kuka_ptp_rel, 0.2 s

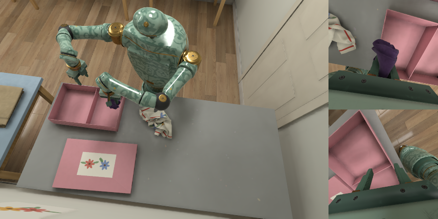R joints 91 71 -61 124 148 -137 15, 415 -327 181, 2 -1 -100, -100 -1 -2, 59. L joints 102 -3 -79 83 133 -127 149, 456 -83 161, 0 1 -100, 31 -95 -1, 19. Torso joints 234. Base. Camera 798 350 1112, -40 -14 -90, -42 91 5

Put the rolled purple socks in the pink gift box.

R: PTP_REL {A1 -0.13, A2 0.04, A3 0.04, A4 0.05, A5 -0.12, A6 0.10, A7 -0.09}
L: PTP_REL {A1 -2.29, A2 -7.06, A3 0.52, A4 -10.45, A5 -4.96, A6 0.66, A7 -4.49}
L: GRIP(9.5)
